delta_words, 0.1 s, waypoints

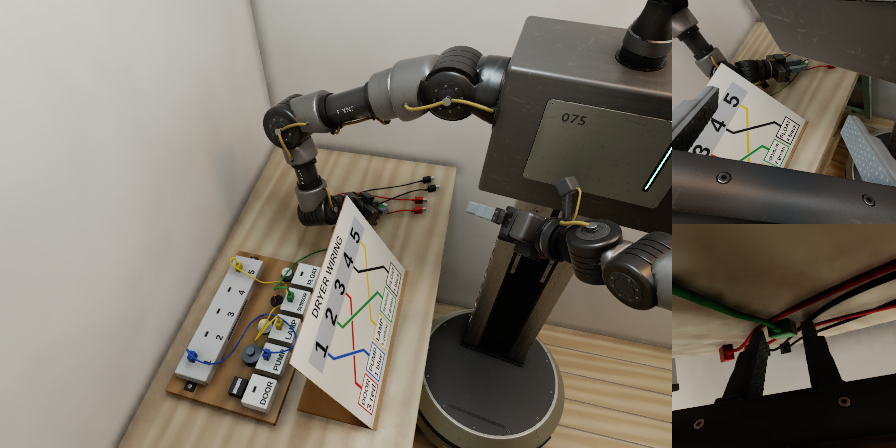R 69 1039 929, 58 60 55, -69 0 73, 31. L 258 671 562, -42 50 76, 82 57 8, 110. Base. Camera 1058, -4 77 64, 100 6 0

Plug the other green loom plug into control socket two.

R right 0 tipaway 0 close 31 L left 1 B500500500
